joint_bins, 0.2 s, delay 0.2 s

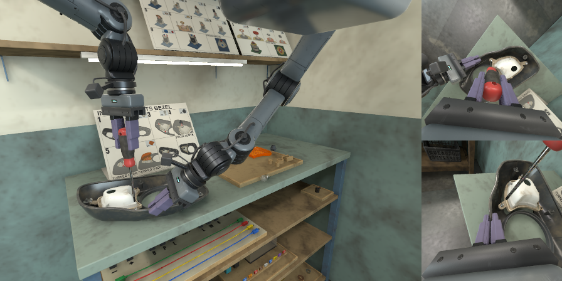R joints 39 5 -118 85 21 -41 -154, 279 197 896, 44 62 -65, 89 -22 39, 6. L joints 91 50 -115 128 -72 -14 106, 331 235 1069, -2 3 -100, 87 50 0, 32. Torso joints 622. Base. Camera -224 364 1217, 79 -55 -26, -58 -82 -2

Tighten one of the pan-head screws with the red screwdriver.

128 128 128 128 128 128 128 1 128 128 128 128 128 128 128 1 128 128 128 128
